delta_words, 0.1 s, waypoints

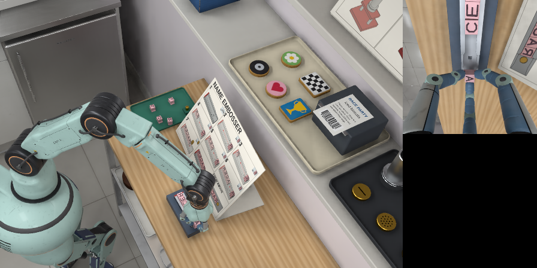R 56 1480 703, 0 100 0, 100 0 1, 18, tips 0 -19 147, 16 9 146, -13 7 146. Base. Camera 1544, 4 81 59, 100 -5 0

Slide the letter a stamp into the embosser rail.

R left 6 down 4 away 10 tipaway 0 close 14t500502499i498497499m502499499 B500500500
